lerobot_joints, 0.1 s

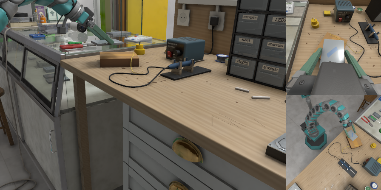R joints 18 2 -16 8 24 29 21, 620 151 1001, 74 -10 -67, -14 -99 0, 76. Torso joints 202. Camera 129 -692 1156, 58 72 -37, 78 -62 2
{"j1.pos": 17.7, "j2.pos": 2.5, "j3.pos": -16.2, "j4.pos": 7.9, "j5.pos": 24.3, "j6.pos": 28.6, "j7.pos": 20.6, "grip.pos": 95, "t1.pos": 202.2}

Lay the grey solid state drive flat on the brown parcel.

{"j1.pos": 18.2, "j2.pos": 3.3, "j3.pos": -16.4, "j4.pos": 7.4, "j5.pos": 23.6, "j6.pos": 28.3, "j7.pos": 21.3, "grip.pos": 90, "t1.pos": 202.2}
